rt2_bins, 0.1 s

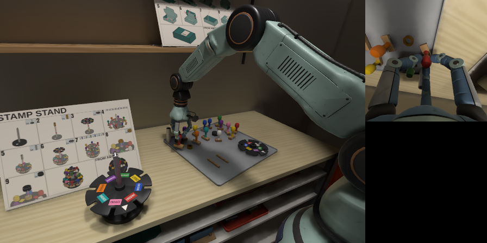R 598 -31 82, 1 2 -100, 43 90 2, 19, tips 0 -18 146, 15 9 145, -15 8 146. Base. Camera 21 451 493, 69 -60 -41, -65 -76 3

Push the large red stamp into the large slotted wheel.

0 122 135 135 128 128 128 248 128 128 128 128 128 128 128 128 128 128 128 128
